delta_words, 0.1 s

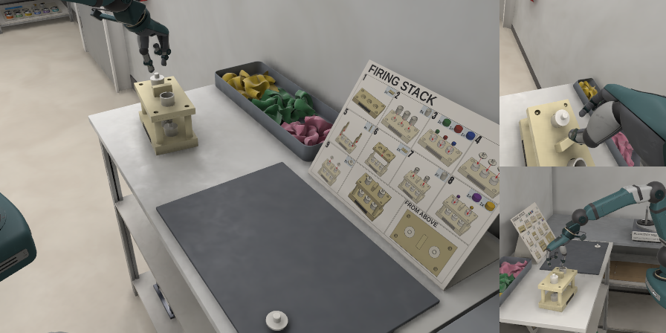R -240 495 1139, 0 100 0, 56 0 83, 18, tips 15 24 124, 15 70 126, 7 44 67. Base. Camera 688, 0 59 81, 100 0 0

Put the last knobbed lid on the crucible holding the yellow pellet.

R right 22 up 10 near 49 cw 5 close 1t500500500i500499500m500500505 B500500500
